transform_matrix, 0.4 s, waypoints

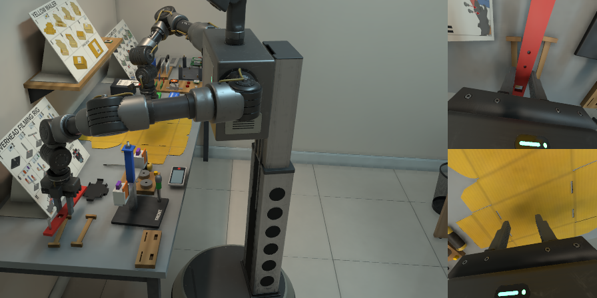R 340 -421 98, 0 0 -100, -36 -93 0, 53. L 621 195 82, 1 0 -100, -95 31 -1, 28. Base. Camera 338 1418 1002, -16 -85 -50, -99 16 4
right matrix: 0.934 -0.357 0.002 0.340 -0.357 -0.934 0.003 -0.421 0.001 -0.004 -1.000 0.098; gripper: 0.053
left matrix: -0.309 -0.951 0.006 0.621 -0.951 0.309 -0.004 0.195 0.002 -0.006 -1.000 0.082; gripper: 0.028
base: 0.000 0.000 0.000

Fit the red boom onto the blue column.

right matrix: 0.934 -0.357 0.003 0.340 -0.357 -0.934 0.004 -0.420 0.002 -0.005 -1.000 0.098
left matrix: -0.731 -0.682 -0.004 0.550 -0.682 0.731 -0.004 0.140 0.005 0.000 -1.000 0.196; gripper: 0.000
